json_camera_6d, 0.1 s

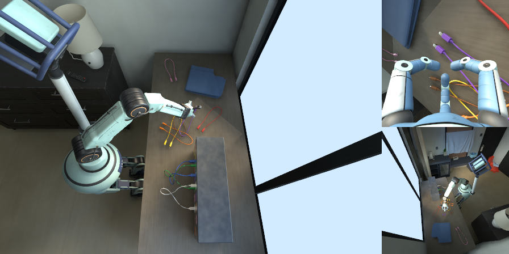R -15 -122 1333, 13 -12 98, -27 95 15, 23, tips 0 -19 133, 17 10 133, -17 9 133. Base. Camera 1208, 5 -45 -89
{"arm": {"position": [-0.015, -0.122, 1.333], "rotation": [0.953, 0.290, -0.090, -0.275, 0.949, 0.152], "gripper": 0.023, "thumb": [0.000, -0.019, 0.133], "index": [0.017, 0.010, 0.133], "middle": [-0.017, 0.009, 0.133]}, "base": [0.000, 0.000, 0.000]}

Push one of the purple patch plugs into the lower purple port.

{"arm": {"position": [-0.014, -0.132, 1.362], "rotation": [0.952, 0.291, -0.097, -0.275, 0.950, 0.152], "gripper": 0.023, "thumb": [0.000, -0.020, 0.132], "index": [0.017, 0.010, 0.133], "middle": [-0.017, 0.009, 0.133]}, "base": [0.000, 0.000, 0.000]}
